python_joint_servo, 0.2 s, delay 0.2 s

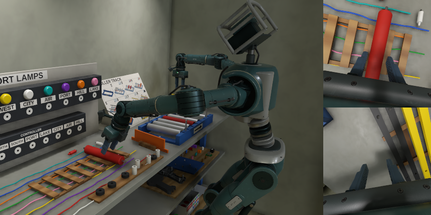R joints 107 54 -116 45 -75 89 -76, 528 -550 971, 0 0 -100, 90 -43 0, 44. L joints 107 73 -122 98 -95 49 18, 516 413 880, 43 -7 -90, -16 -99 0, 44. Torso joints 356. Base. Camera -70 1342 1365, 35 -90 -27, -93 -37 4
right.servo_j([1.871, 0.950, -2.022, 0.789, -1.306, 1.553, -1.329])
right.gripper.move(0.044)
left.servo_j([1.869, 1.282, -2.134, 1.712, -1.661, 0.853, 0.307])
left.gripper.move(0.044)
torso.move(0.356)
base.move(0.000, 0.000, 0.000)

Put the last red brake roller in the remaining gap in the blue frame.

left.servo_j([1.778, 1.187, -2.136, 1.606, -1.644, 0.760, 0.306])
